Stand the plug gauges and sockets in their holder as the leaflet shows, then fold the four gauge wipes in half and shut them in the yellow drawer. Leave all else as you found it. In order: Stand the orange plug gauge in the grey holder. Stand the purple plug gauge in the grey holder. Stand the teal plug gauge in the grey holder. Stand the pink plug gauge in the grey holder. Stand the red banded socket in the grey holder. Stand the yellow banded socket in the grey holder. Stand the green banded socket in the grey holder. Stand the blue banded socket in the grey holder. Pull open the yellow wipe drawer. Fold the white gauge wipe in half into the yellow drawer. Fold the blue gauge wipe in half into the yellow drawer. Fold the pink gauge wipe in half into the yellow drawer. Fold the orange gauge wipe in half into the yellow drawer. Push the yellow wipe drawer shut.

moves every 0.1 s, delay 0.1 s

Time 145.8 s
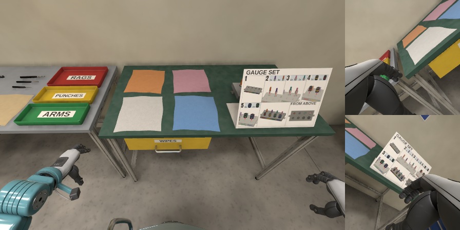C549 R606621278508596528528470591060t515509624i522584626m504584625e587575170 L417634304498598520511520403096t515512623i521394624m504394625e411600199 E500549

Re504497500
Re510492500
Rt500502500m501499500e512490500 Lt500499500i500501500m500501500
R493502512501497500500t500506500i500494500m501495500 L501492511499501500500t500494501i500506501m500507500
R483505528503492500500i500490500m500495500 L502482526499502500500t500489501i500511501m500512500
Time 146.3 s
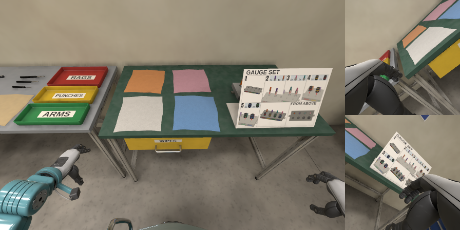C549 R606621278508596528528470591059t515510624i522584626m504583625e591573172 L417634304498598520510520403096t515511623i521396625m504394625e410601201 E500549

R477506540503488499500t500505500i500495500m500495500 L503475537498503500500t500485501i500514501m500512500
R476507543503487499500t500504500i500495500m500495500 L503473539498503500500t500487500i500512500m500512500
R476507542504488499500t500504500m500496500 L503472538498503500500t500488500i500511500m500512500
R476506541504488500500t499500500m500499500 L503473538498503500500t500487500i500511500m500512500
